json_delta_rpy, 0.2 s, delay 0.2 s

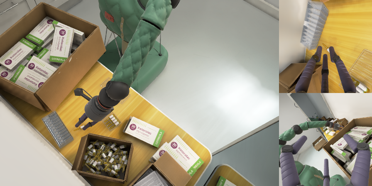R 466 -99 317, 24 97 -7, 97 -24 -3, 102. L 717 327 37, 56 -27 -78, -72 -62 -31, 24. Camera 830 632 884, -39 -24 -89, -64 76 8

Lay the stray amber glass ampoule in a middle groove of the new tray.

{"right": {"position": {"x": 0.0, "y": -0.1, "z": 0.0}}, "left": {"position": {"x": 0.3, "y": 0.2, "z": -3.4}, "rotation": {"roll": 0.0, "pitch": -0.3, "yaw": -0.1}}}
